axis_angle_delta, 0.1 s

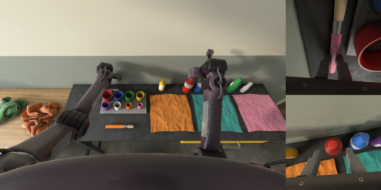R 592 -298 1023, 49 -5 -87, -9 -100 0, 51. L 617 276 866, 0 34 -94, -100 0 0, 15. Base. Head 0 57. Camera 126 0 1568, 54 0 -84, 0 -100 0

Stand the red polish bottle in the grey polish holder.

right position: 0.0 0.0 0.0
left position: 0.0 0.0 0.5; rotation: -0.96 0.29 0.02 0.3; gripper: 0.9
base: 0.0 0.0 0.0
head: 0.1 0.0
